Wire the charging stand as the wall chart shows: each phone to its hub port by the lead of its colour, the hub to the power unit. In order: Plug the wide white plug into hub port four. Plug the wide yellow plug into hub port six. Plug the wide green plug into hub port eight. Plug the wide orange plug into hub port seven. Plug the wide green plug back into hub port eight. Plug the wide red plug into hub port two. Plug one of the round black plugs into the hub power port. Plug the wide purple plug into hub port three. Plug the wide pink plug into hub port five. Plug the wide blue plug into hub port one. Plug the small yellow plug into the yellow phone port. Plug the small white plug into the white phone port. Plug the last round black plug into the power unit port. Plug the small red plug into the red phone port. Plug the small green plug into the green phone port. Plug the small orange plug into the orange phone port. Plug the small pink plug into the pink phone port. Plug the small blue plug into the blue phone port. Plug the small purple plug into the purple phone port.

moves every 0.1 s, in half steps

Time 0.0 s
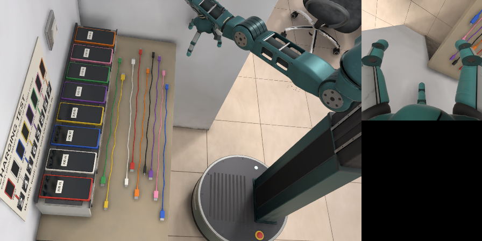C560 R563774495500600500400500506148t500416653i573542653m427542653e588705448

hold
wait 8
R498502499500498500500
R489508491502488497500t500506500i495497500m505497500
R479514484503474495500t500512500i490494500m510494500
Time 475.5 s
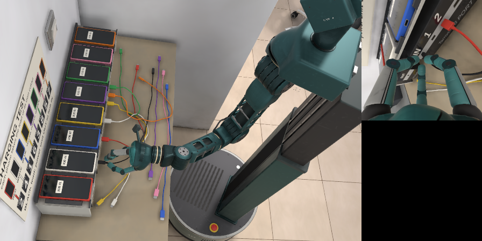C560 R484787361415553499553585500012t500486653i512507653m488507653e596782399

R517494506499476509500t500511495i486492492m514492492
R523492508500470512500t500502499i498499499m502499499
R526492507500466512500t500507497i492495496m508495496
R527494506499466509500t500498502i503502503m497502503
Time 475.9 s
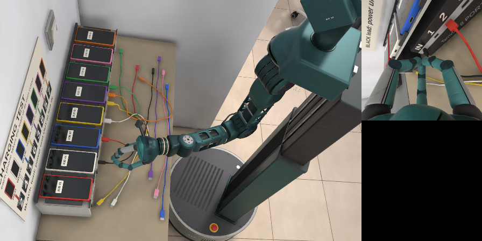C560 R489785362414546480545589511000t500491650i507504650m493504650e605782405

R527494506498466506500t500501500i499499500m501500500
R529496507498466506500
R529496507501466506500t500499501i502501501m498501501
R529498507501464506500
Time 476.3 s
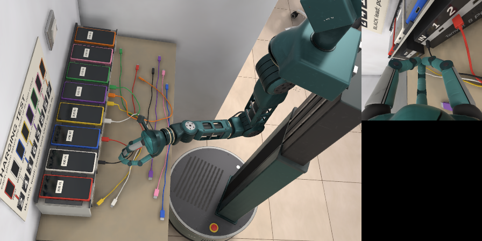C560 R495784363420543459537590521003t500490652i508505651m492505651e612782406

R531502508501464503500
R531504508501464503500
R531506508502464501500
R532508509503462499500
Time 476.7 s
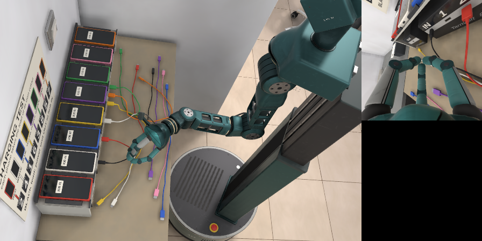C560 R503785365432542440529591531006t500489652i509505652m490506652e613782403

R533512512504460498500
R532514513504458498500
R534518514507456497500
R536522518508454495500
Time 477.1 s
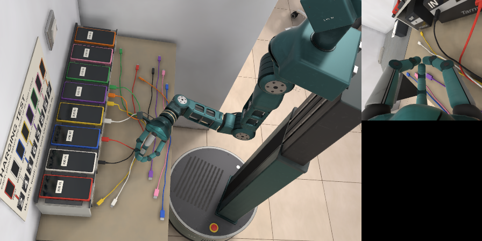C560 R511789367454545424519589541006t500489652i510505652m490506652e606782403

R538526522509450494500
R540528526510448492500
R539530525510450492500
R533530519508458491500
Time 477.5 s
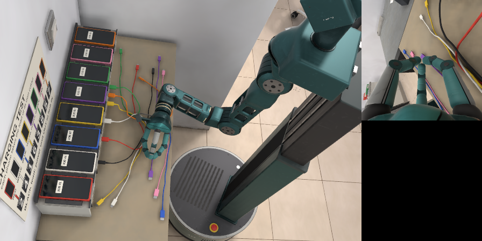C560 R520795373485552416507586551006t500489652i510505652m490506652e593782407

R518532497506474494500
R504532479
R500520478
hold
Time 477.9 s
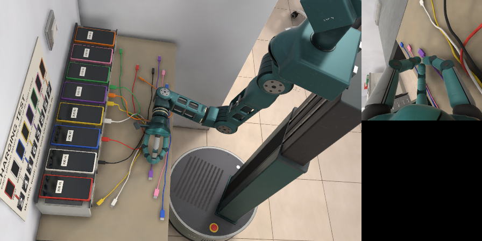C560 R522800370493554416504584553006t500489652i510505652m490506652e589781408

hold
hold
R495500490501496498500t500494500i505503500m495503500
R494500477501492498500t500490500i509505500m492505500
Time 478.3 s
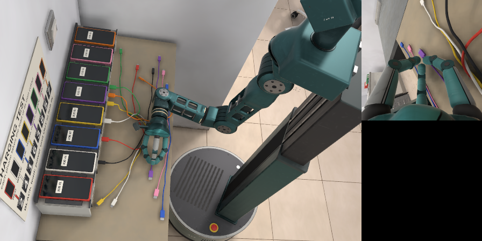C560 R521800368494554416504584554010t500486652i511507652m488507652e589781408

R492498471500492500500
R496498473
R499498476500498500500
R501500477
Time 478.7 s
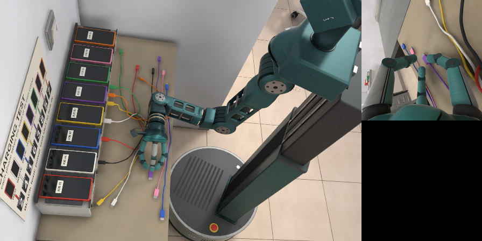C560 R521800363497554416502584554025t500479652i518510652m482510652e587781407

R499504483
R499510487
R500512493
R499514497
